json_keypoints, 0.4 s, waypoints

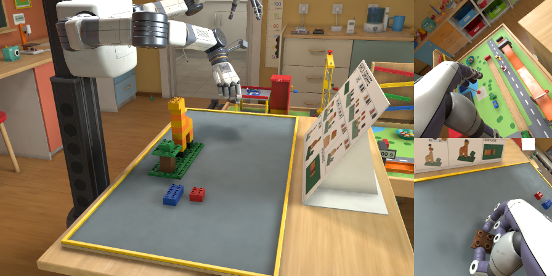R 578 -127 104, 11 6 -99, 52 -85 0, 16, tips 17 25 107, 18 67 108, 7 45 62, -10 43 56, -22 42 51. L 538 301 338, 0 0 -100, -100 0 0, 96, tips 15 12 123, 21 -106 124, 4 -106 125, -13 -107 122, -28 -104 102. Camera 807 -1339 517, -24 88 -40, 97 25 -1
{"right": {"points": [565.8, -133.5, 223.0, 569.2, -111.2, 103.8, 587.7, -141.8, 103.9], "thumb": [16.7, 25.0, 107.0], "index": [17.9, 66.8, 108.3], "middle": [6.7, 44.8, 62.3], "ring": [-10.3, 43.0, 55.9], "little": [-22.0, 42.0, 50.7]}, "left": {"points": [538.0, 301.6, 457.9, 480.0, 301.5, 337.9, 596.0, 301.5, 337.9], "thumb": [15.1, 12.0, 123.1], "index": [21.1, -105.7, 124.2], "middle": [4.0, -106.2, 125.3], "ring": [-12.5, -106.9, 121.6], "little": [-28.1, -104.4, 102.2]}}

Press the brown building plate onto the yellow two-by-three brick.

{"right": {"points": [511.9, -245.5, 269.8, 521.1, -213.9, 153.9, 538.6, -225.7, 154.0], "thumb": [16.5, 32.0, 103.8], "index": [19.3, 56.9, 104.2], "middle": [6.6, 44.8, 62.2], "ring": [-10.7, 42.5, 55.7], "little": [-20.9, 40.2, 52.2]}, "left": {"points": [537.8, 301.9, 457.0, 479.8, 301.9, 337.1, 595.8, 301.9, 337.0]}}
